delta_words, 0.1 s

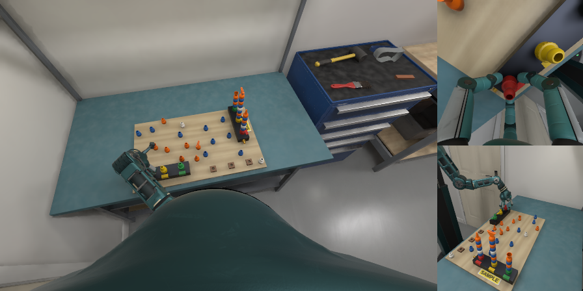R -329 779 320, 0 100 0, 42 0 -91, 32, tips 0 -25 152, 21 12 152, -21 12 152. Base. Camera 839, 0 86 51, 100 0 0

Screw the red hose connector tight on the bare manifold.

R right 0 close 5t500504500i497498500m504498500 B500500500
